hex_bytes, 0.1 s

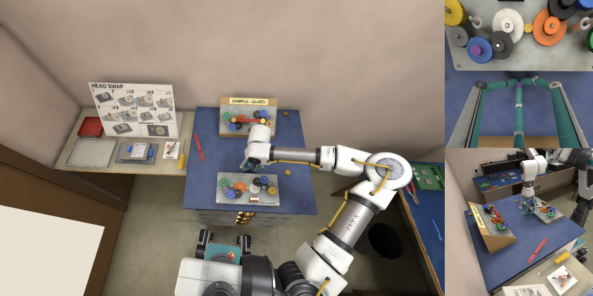R 135 895 371, 0 100 0, -84 0 54, 10, tips 0 -10 199, 10 6 200, -10 6 199. Base. Camera 908, 0 88 48, 100 0 0

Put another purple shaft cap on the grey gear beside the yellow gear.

7FC7F97F3800800800FFF800800800800800800800800800800800800
